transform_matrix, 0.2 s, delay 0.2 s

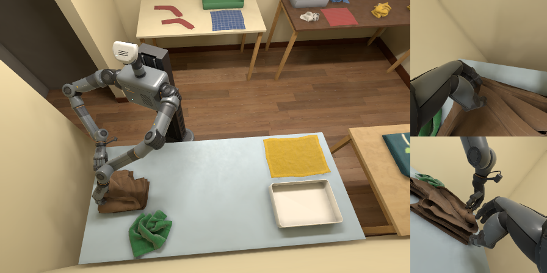R 568 -103 72, 58 30 -76, 67 35 65, 41, tips 17 18 123, 26 76 124, 6 76 125, -15 76 121. L 728 7 73, 1 0 -100, -99 14 -1, 32, tips 17 -23 123, 26 -71 124, 6 -72 124, -15 -73 121. Base. Camera 720 690 1329, -43 -18 -88, -37 93 0
right matrix: -0.464 0.673 0.576 0.568 0.886 0.355 0.300 -0.103 -0.002 0.649 -0.761 0.072; gripper: 0.041; thumb: 0.017 0.018 0.123; index: 0.026 0.076 0.124; middle: 0.006 0.076 0.125; ring: -0.015 0.076 0.121
left matrix: -0.136 -0.991 0.006 0.728 -0.991 0.136 -0.002 0.007 0.002 -0.007 -1.000 0.073; gripper: 0.032; thumb: 0.017 -0.023 0.123; index: 0.026 -0.071 0.124; middle: 0.006 -0.072 0.124; ring: -0.015 -0.073 0.121
base: 0.000 0.000 0.000

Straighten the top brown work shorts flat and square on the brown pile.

right matrix: -0.464 0.673 0.576 0.567 0.886 0.355 0.300 -0.102 -0.002 0.649 -0.761 0.072; thumb: 0.017 0.019 0.123; index: 0.026 0.075 0.124
left matrix: -0.136 -0.991 0.007 0.729 -0.991 0.136 -0.003 0.007 0.002 -0.007 -1.000 0.069; gripper: 0.034; thumb: 0.017 -0.022 0.123; index: 0.026 -0.072 0.124; middle: 0.006 -0.072 0.125
